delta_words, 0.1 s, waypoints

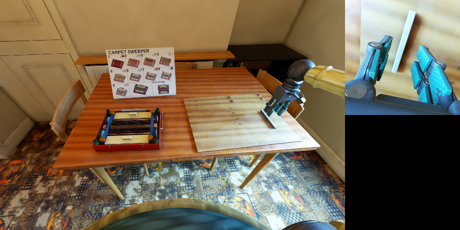R 533 522 561, -1 100 1, -100 -1 -8, 45. Base. Head -8 44. Camera 1375, 0 70 71, 100 0 0

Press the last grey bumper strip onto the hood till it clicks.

R left 2 down 4 away 2 ccw 1 close 11 B500500500 E499500
